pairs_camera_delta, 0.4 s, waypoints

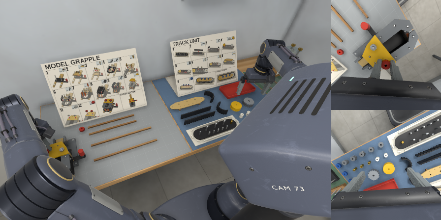R 405 -85 901, -4 68 73, -100 1 -7, 110. L -434 150 686, -3 68 73, -33 68 -65, 22. Base. Camera 749, 4 -68 -73

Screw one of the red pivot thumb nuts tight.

R: position x=+0 y=+0 z=+0 | L: position x=-3 y=+0 z=+1 rotation rx=-1.7 ry=+36.5 rz=+39.8 grip=-22 | base forward=+0 left=+0 turn_left=+0.0
